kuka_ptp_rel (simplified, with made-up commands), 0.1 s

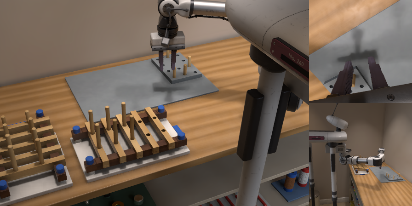R joints 41 95 -83 108 -83 95 -97, 701 107 122, 0 0 -100, 27 96 0, 29. Torso joints 654. Base. Camera -469 652 855, 76 -32 -57, -39 -92 0

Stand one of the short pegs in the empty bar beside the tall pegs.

PTP_REL {A1 0.88, A2 -0.59, A3 -0.46, A4 -2.55, A5 -0.85, A6 -0.55, A7 -3.58}
